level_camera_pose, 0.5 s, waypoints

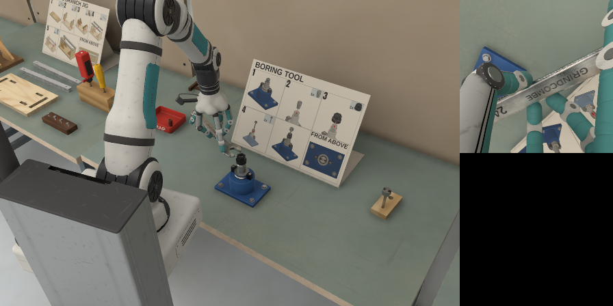R -89 899 1173, 4 100 -6, 85 0 53, 25, tips 0 -20 146, 99 -32 141, 10 17 146, -14 15 146, -100 -33 140. Base. Camera 1864, -3 64 76, 100 5 0
R478725543504600494585500553025t500500500i500500500m500500500r500500500l500500500 B500500500

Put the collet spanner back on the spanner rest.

R447732583505600496567500574010t500513493i501500499m502494498r501491496l500500501
